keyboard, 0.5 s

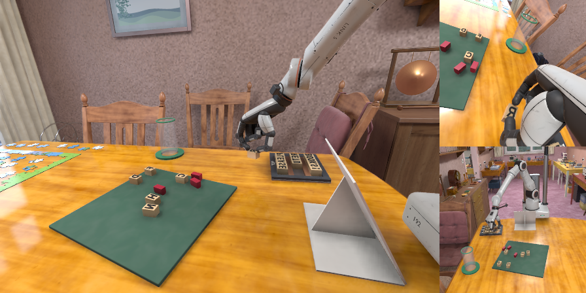R 107 285 703, -9 98 -18, -71 6 70, 16, tips 24 40 155, 24 90 157, 9 64 89, -14 61 80, -31 59 72. Base. Camera 376, -1 35 94, 100 4 0

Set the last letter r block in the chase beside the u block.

> d123 f9 w7 k1 q24 l1 x15
